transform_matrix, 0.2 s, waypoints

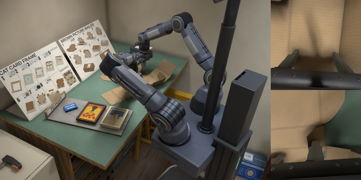R 574 -213 930, 0 2 -100, -18 -98 -2, 0. L 495 -69 897, -5 -26 -96, -98 18 0, 90. Base. Camera -393 897 1803, 56 -59 -58, -73 -68 0
right matrix: 0.983 -0.182 0.005 0.574 -0.182 -0.983 0.022 -0.213 0.001 -0.023 -1.000 0.930; gripper: 0.000
left matrix: -0.176 -0.983 -0.048 0.495 -0.948 0.182 -0.260 -0.069 0.265 0.000 -0.964 0.897; gripper: 0.090
base: 0.000 0.000 0.000

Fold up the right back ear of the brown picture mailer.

right matrix: 0.983 -0.181 0.018 0.576 -0.182 -0.979 0.095 -0.203 0.001 -0.097 -0.995 0.913
left matrix: -0.177 -0.983 -0.048 0.495 -0.948 0.184 -0.259 -0.068 0.264 0.000 -0.965 0.886
